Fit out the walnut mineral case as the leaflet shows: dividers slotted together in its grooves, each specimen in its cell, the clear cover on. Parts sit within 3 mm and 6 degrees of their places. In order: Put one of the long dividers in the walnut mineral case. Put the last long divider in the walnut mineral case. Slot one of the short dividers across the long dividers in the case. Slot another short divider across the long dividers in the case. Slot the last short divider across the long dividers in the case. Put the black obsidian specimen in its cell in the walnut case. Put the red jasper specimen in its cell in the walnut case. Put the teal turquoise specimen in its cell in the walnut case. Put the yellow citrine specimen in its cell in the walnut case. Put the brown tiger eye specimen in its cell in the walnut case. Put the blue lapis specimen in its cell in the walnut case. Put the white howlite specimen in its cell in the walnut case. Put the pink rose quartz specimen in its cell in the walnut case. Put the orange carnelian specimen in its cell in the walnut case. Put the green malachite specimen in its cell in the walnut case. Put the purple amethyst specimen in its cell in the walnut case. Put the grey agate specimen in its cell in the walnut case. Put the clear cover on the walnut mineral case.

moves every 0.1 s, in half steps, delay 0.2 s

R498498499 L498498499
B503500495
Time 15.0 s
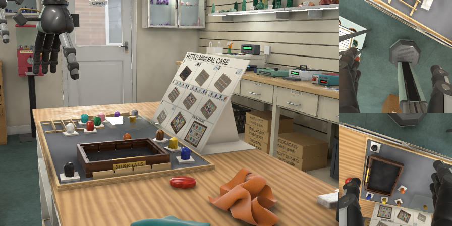C512 R434523478499600500432500573126t500425645i523574647m500574647r477574647e452443409 L368505547501600500568500427126t500576645i523426647m500426647r477426647e294430561

B512499484
L501500498 B523498469
B533498455
B541497444
B546496439
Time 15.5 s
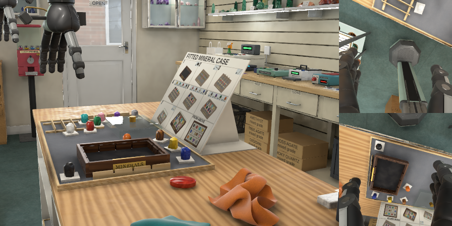C512 R446523473499600500440500580126t500425645i523574647m500574647r477574647e456443404 L388505548501600500560499420126t500576645i523426647m500426647r477426647e313430568

B547495437
B545495439
B539496446
B531498457
B521499470
